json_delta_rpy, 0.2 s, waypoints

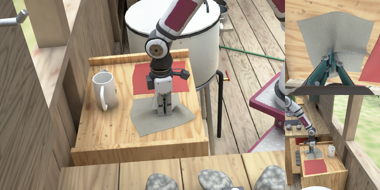R 635 -308 818, 1 0 -100, -62 -79 0, 2. Camera 1289 338 1590, -52 -60 -61, -69 71 -10

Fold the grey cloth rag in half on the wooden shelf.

{"arm": {"position": {"x": -0.7, "y": -0.1, "z": -5.5}, "rotation": {"roll": -0.1, "pitch": 0.0, "yaw": 0.0}}}
